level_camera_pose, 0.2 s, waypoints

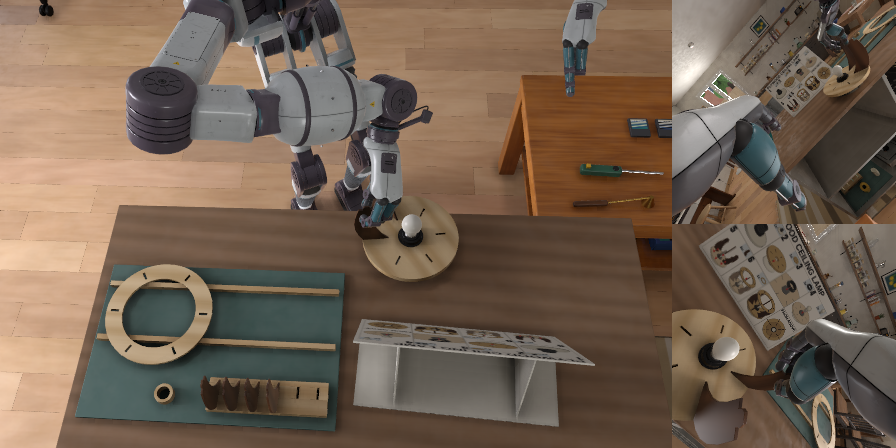R 22 1211 749, -36 93 -7, 14 -2 -99, 16, tips 22 40 153, 34 75 154, 9 76 155. L 494 1158 1066, 9 93 -36, 30 32 90, 83, tips 21 14 152, 22 -125 154, 8 -54 93. Base. Camera 1394, -4 86 51, 100 4 0
R505803437464593493514498401016t500500500i500500500m500500500 L623790516509593464530532590083t500500500i500500500m500500500 B500500500

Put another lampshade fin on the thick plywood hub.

R505799437464593493514498401016i500501500 L623789516508593465529532590083t501500501i500496499
